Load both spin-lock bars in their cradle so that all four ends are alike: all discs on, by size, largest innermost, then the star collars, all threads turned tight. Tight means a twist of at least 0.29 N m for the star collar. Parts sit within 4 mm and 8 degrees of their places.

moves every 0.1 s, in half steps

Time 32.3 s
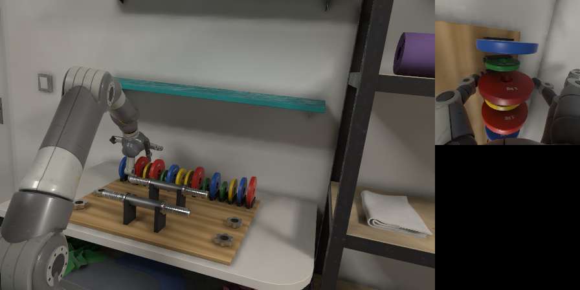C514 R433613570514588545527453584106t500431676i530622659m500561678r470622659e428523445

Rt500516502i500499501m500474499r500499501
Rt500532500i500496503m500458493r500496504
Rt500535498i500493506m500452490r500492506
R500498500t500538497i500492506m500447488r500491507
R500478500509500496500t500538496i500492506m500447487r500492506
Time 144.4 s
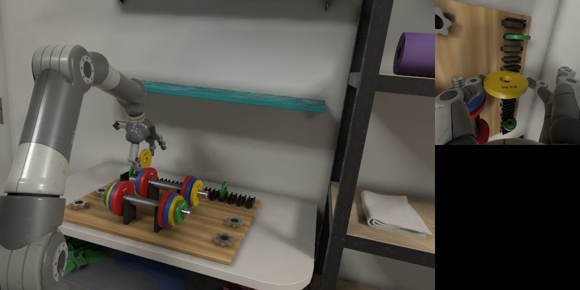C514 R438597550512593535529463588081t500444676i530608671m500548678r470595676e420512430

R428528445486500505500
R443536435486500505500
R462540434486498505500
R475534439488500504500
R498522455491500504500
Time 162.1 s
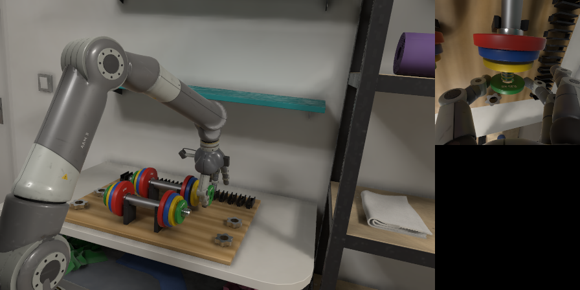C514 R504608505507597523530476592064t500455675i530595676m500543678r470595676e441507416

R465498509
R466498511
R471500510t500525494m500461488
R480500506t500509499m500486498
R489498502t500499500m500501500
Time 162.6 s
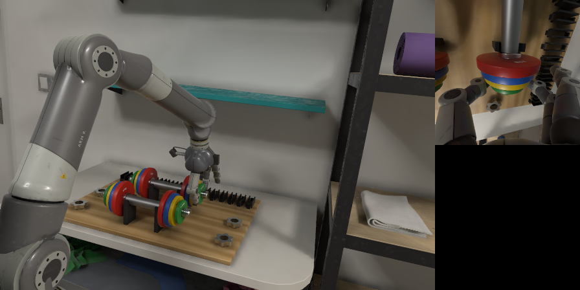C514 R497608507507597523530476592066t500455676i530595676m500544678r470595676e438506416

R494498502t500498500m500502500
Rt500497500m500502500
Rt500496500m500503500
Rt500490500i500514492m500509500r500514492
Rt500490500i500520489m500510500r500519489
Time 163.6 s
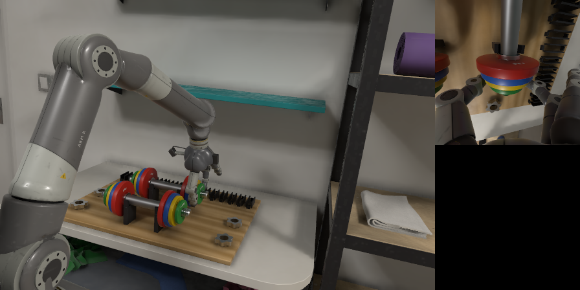C514 R496607508507597523530476592077t500445676i530622660m500545677r470622660e438506416

Rt500499500m500513501r500504496
Rm500509500
Rm500504500
R502488496
R505466489499500498500m500499500
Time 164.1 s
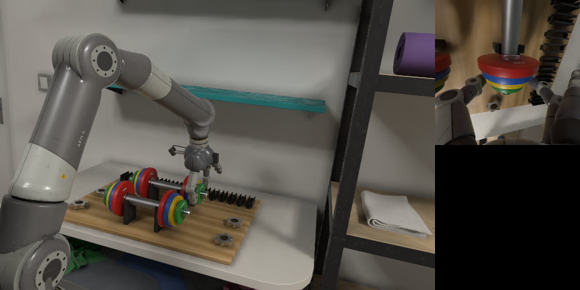C514 R496605507507597523530476592087t500444676i530624657m500555678r470624657e438506415

R493444490497496495500t500508500m500493500
R462430502492488488500t500502500m500497500
R434432514489482484500t500512499i500497502m500482498r500497503
R415446525488480482500t500505500i500500499m500495500r500501500
R405466531488482482500t500505500i500501499m500495500
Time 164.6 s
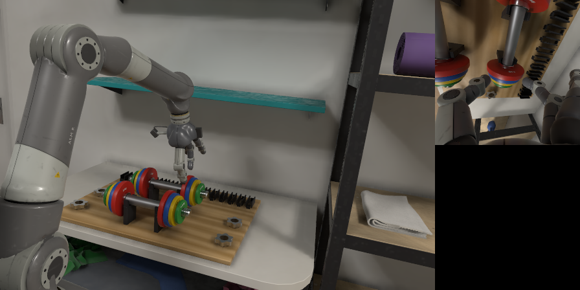C514 R484590509516597518516480597066t500453676i530622659m500542677r470624658e431503409

R400482535489482484500t500507499i500501499m500490499r500499500
R397494534490484485500t500516498i500496503m500474495r500494505
R397504534490486485500t500501500i500501500m500502500r500501500
R399512533491486487500
R399520530492486488500m500515503
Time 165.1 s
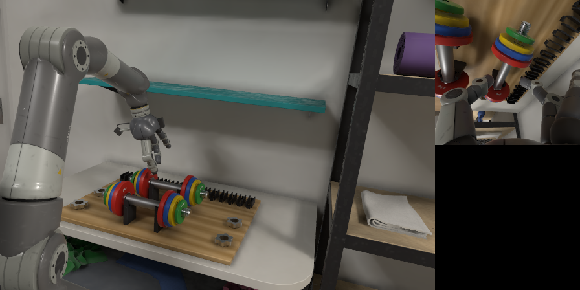C514 R453589519529595511497489599058t500458675i530625657m500539677r470624658e424504414

R402528526492486488500m500506501
R402536524492488488500
R404542523495488489500e459518533
R409546519496490491500e458520534
R410550518495492493500
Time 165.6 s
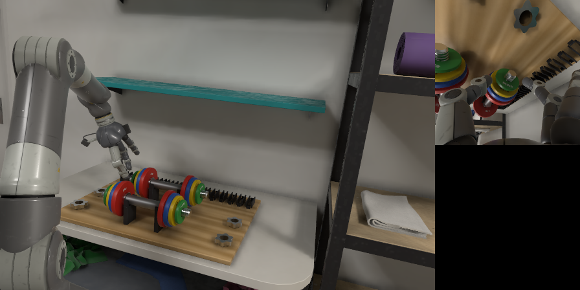C514 R427600525537592509486496599063t500456675i530625657m500542678r470624657e414509423

R410552518495492493500
R410550518497492495500
R414548516497494495500
R427544514498494497500
R445534511
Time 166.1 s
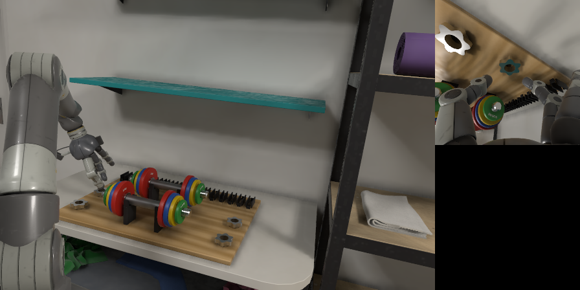C514 R404614530541591508480500598063t500456675i530625657m500542678r470624657e403517434

R467520505500498500500
R487508502
hold
hold
hold
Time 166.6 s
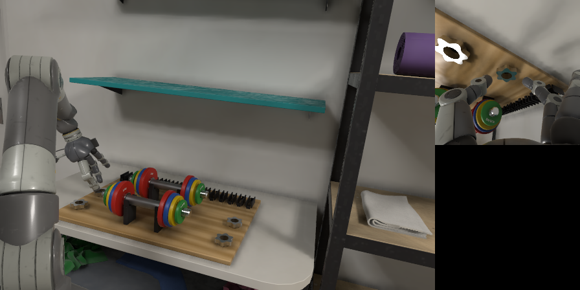C514 R401615530541591508480500598063t500456675i530625657m500542678r470624657e401519436

hold
R509514499500498500500
R516528501500496500500
R517530503500496500500
R513524501500496500500t500504500m500496500
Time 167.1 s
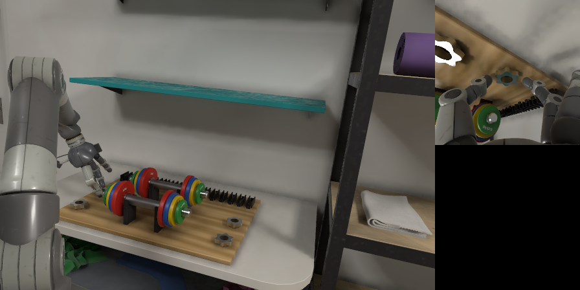C514 R404621530541591509477501597063t500456675i530625657m500542678r470624657e402519437

R509516499t500512500m500488500
R504508499m500488500
Rt500512500m500488500
Rt500512500m500488500
Rt500499500m500487500
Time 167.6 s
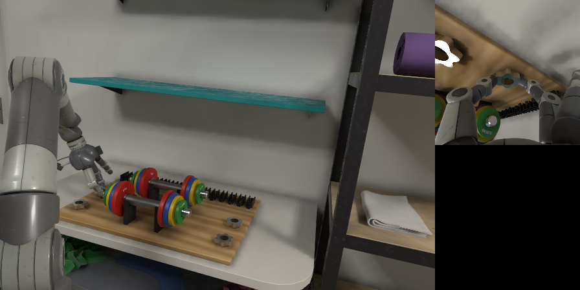C514 R405622530541591510476500597040t500468676i530625657m500531679r470624657e402519437

Rt500505499i500498501m500490497r500499501
R502504499500500500500t500516494i500495504m500473489r500494505
Rt500529488i500493506m500460479r500493506
Rt500531487i500492506m500458478r500492506
Rt500532487i500492506m500457478r500492506
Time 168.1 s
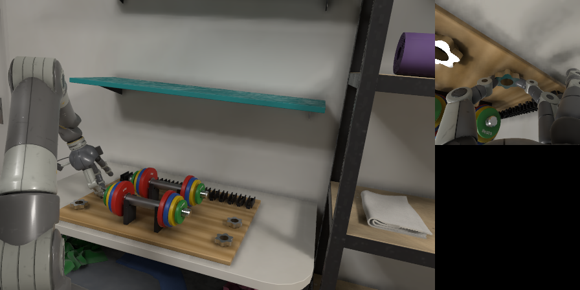C514 R405622530541591510476500597033t500469675i530616664m500526677r470617663e402519437

R501498502i500492506r500492506
R503480501501500502500t500531488i500492505r500492505
R508458494503500505500i500492505r500492505
R527442476507498514500i500492505r500492505
R552436459510498525500i500492505r500492505
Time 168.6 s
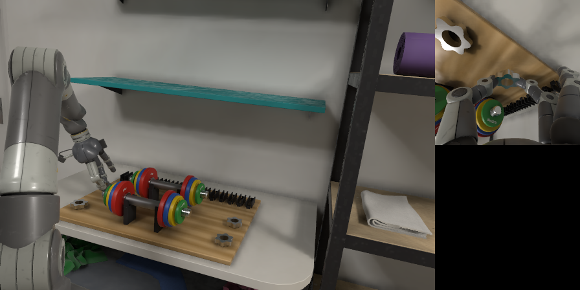C514 R409613527534593513476495597033t500470675i530605671m500526677r470604671e406514431

R567436449512498531500i500492504r500492504
R573438447513498533500i500493504r500493503
R576442448512498531500i500494503r500494502
R579446448512498531500
R582454451512498531500
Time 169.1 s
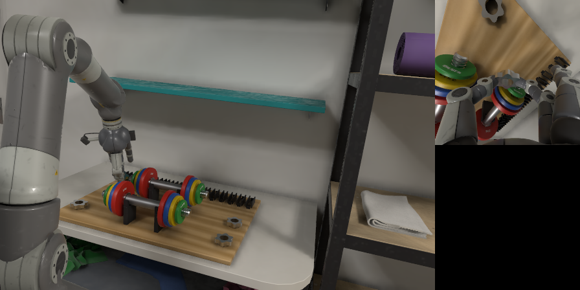C514 R427599514508597525477478595033t500470675i530596676m500526677r470595676e422501403

R588458454510498529500
R591464456510500529500
R595472459510500529500
R598480462509498528500
R600486465509498528500
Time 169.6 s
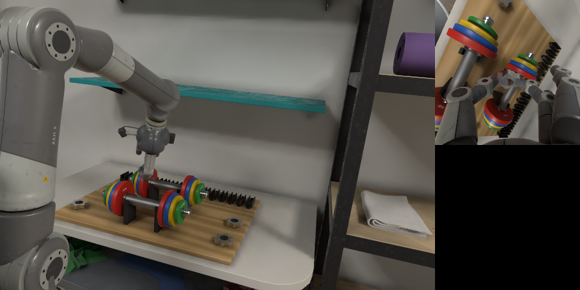C514 R454589502479591536484460591033t500470675i530595676m500526677r470594676e427498391

R603494470509498528500
R604500472509498528500
R605506476510498529500
R603510480512498531500
R605516486512498531500
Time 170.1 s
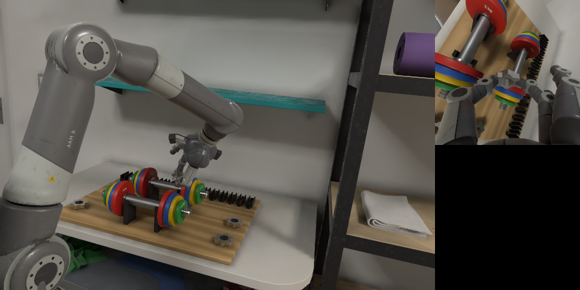C514 R480589495457579544494449586033t500470675i530595676m500526677r470595676e440502403

R601524491512498531500
R593532497513498533500
R584538505515498533500
R572544513515498533500e607578550
R560548520513498533500
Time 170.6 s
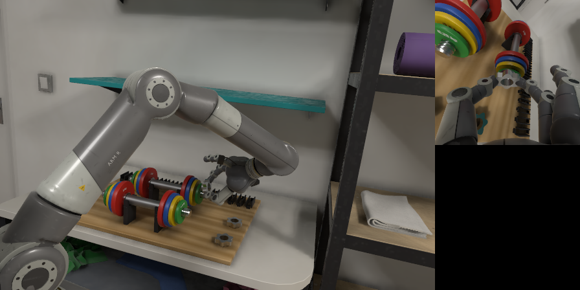C514 R506599496433553552511438578033t500470675i530595676m500526677r470595676e469519420

R549550525513498533500
R540548526513498533500
R516536523509500523500
R492522520506500513500
R486506512
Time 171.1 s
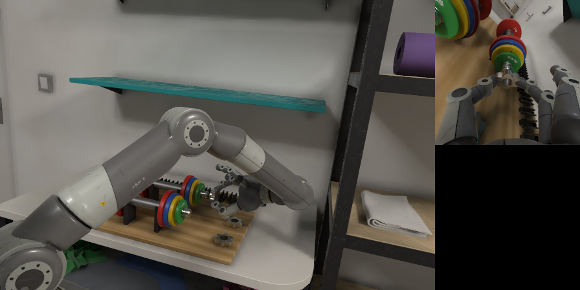C514 R512608502422533554523436573033t500470675i530595676m500526677r470595676e488539425

R495502503501502502500
hold
hold
hold
R491498501
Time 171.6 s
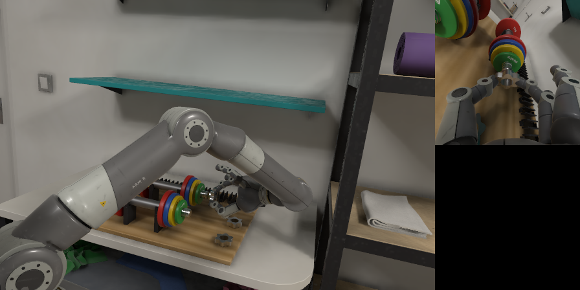C514 R511608503423532554524436573033t500470675i530595676m500526677r470595676e488539425

R485498503
R483498504
R486500505498500501500
R492500503486500505500
R497496502474498508500
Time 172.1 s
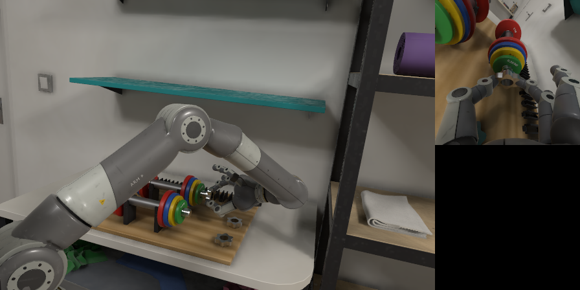C514 R508608503422534552526442577033t500470675i530595676m500526677r470595676e486537426

R495496503468498510500
R495496503468500510500
R495496503468500510500
R495498503466500511500
R496498505467500513500
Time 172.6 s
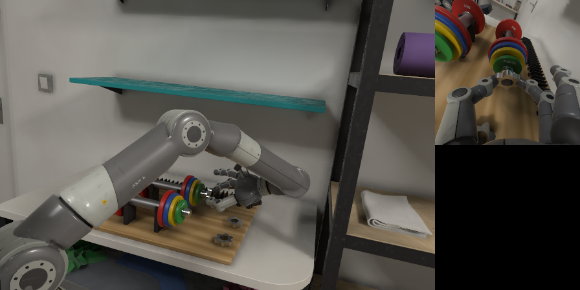C514 R508608504418541540530471591033t500470675i530595676m500526677r470595676e485541430

R496498505469500512500
R495498503468500510500e503524522
R496498505466500511500
R496498505467500513500
R498498504471500510500
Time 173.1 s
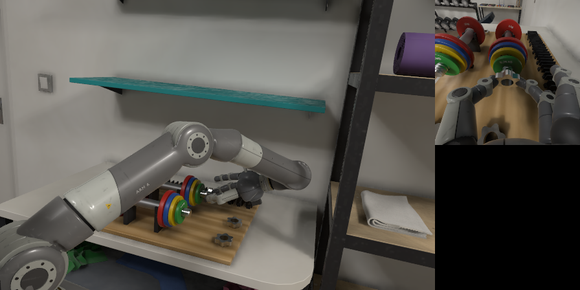C514 R508608504414542527532503595033t500470675i530595676m500526677r470595676e488548435

R499498503482500505500e515518497
R503498501
R506498498
R508498497e515506490
R508498497
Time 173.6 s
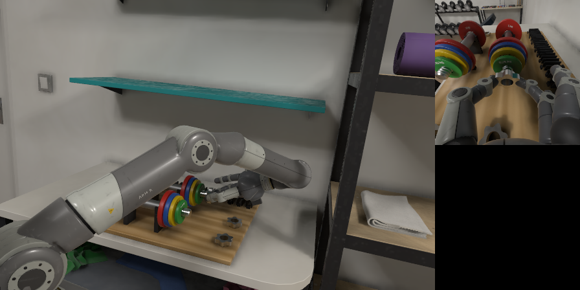C514 R508608504413543525531509595033t500470675i530595676m500526677r470595676e491551433

R508498497500500500500
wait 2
Rt500516495m500477492
Rt500500499m500499500
Rt500499500m500501500
Rt500498500m500502500
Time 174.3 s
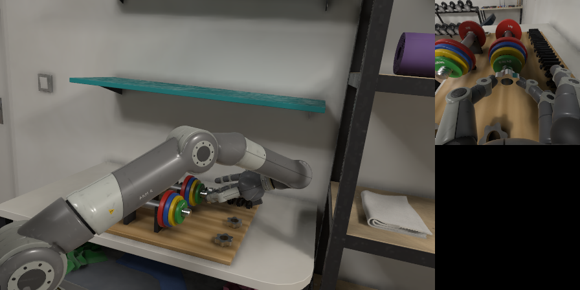C514 R509608504413542525531509595037t500468675i530595676m500527678r470595676e491551433

Rt500497500m500503500
Rt500492500i500508496m500508499r500509496
R498500501t500483500i500517491m500518499r500519490
Rt500477500i500522486m500523500r500518490
Rt500477500i500519487m500524500r500516490
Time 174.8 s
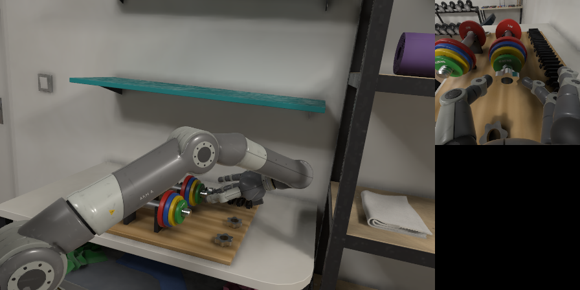C514 R509608504413542525531509595061t500456676i530607671m500541678r470607670e491552433

Ri500512490r500512491
Rt500492500i500507494m500508500r500509493
Ri500503497r500505495
Ri500503497r500503497
R502500499t500499500r500501499
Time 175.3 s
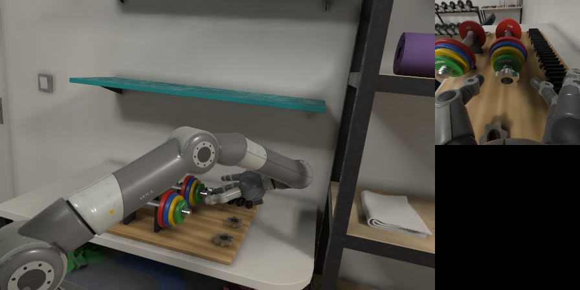C514 R509608504413543525531509595099t500438676i530620661m500560678r470621660e491552433

Rr500503497
Ri500503497
R498492501508496497500i500506494r500505496
R496480505522492492500r500503497
R495472506529490490500r500504497
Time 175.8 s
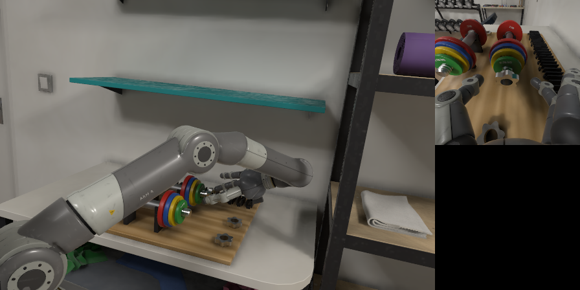C514 R509606504413543526528500596100t500438676i530618663m500560678r470623658e491550432

R495470506533488487500
R493470507533488487500
R493468507533488487500
R493468507531488488500
R494470509531488488500
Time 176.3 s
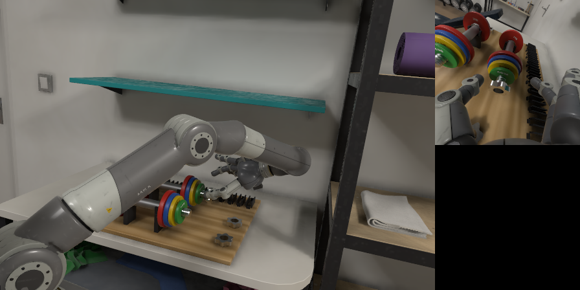C514 R507599506415544529517470594100t500438676i530619662m500560678r470624658e490544428

R494472509533488487500
R494470509533488487500
R493472507533488487500
R493476507531488488500
R493476507532488490500e495488493
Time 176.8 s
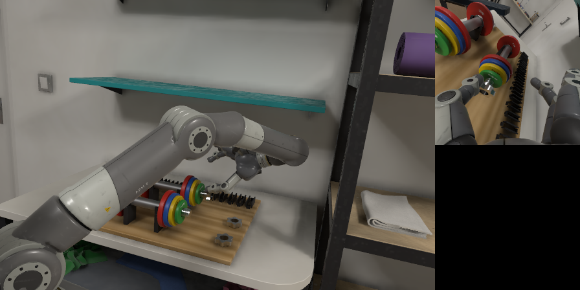C514 R505590509417545533499439579100t500438676i530619662m500560678r470624658e488539424

R493478507534488489500
R495488506525490490500
R499504506
R503514508
R502510511
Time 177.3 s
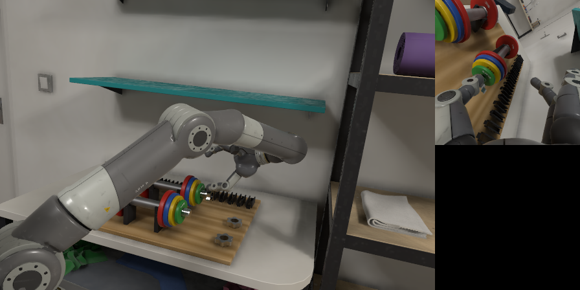C514 R505589511417544535489426567100t500438676i530619662m500560678r470624658e488538424

R505502518500500500500
R508502529
R511510536
R509518538
R507524532t500497500
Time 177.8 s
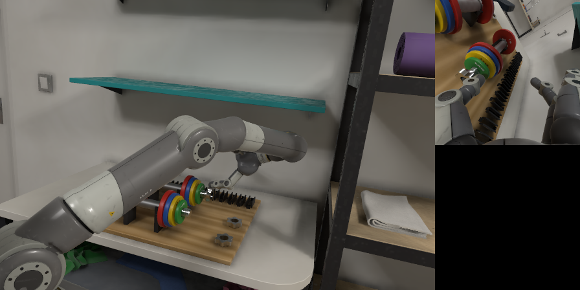C514 R507590518417544534489427568097t500440676i530619662m500560678r470624658e491547429

R507532524t500496500
R504538517503500501500t500495500
R502540506t500495500
R498540497t500494500
R495538486
